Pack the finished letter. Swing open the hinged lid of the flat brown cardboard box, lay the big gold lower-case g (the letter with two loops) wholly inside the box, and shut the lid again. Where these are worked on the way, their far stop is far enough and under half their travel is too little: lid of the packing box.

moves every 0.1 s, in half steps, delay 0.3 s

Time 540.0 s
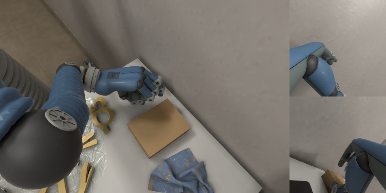C563 R516669337565573477576436510038t527531689i528619690m511570620r482565607e466571268 L451526420590483460463517409153t526517696i537333698m507332700r478331694e346540514

R511488482
R504474490
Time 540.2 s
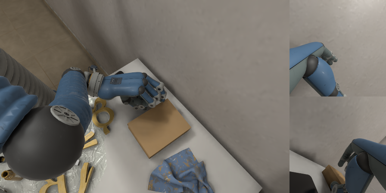C563 R519674334565571473575435509038t527531689i528619690m511570620r482565607e466574270 L451526420590483460463517409153t526517696i537333698m507332700r478331694e346540514

R502458494
R500436496
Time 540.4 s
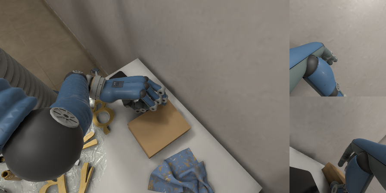C563 R520675331565571472575434509038t527531689i528619690m511570620r482565607e465574269 L451526419590483460463517409153t526517696i537333698m507332700r478331694e346540514

R502420494
R502412492e505454464
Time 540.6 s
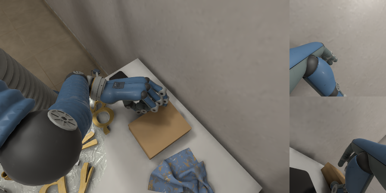C563 R521674330565571472575435509038t527531689i528619690m511570620r482565607e465573268 L451526419590483460463517409153t526517696i537333698m507332700r478331694e346540514

R504414492
R502436492
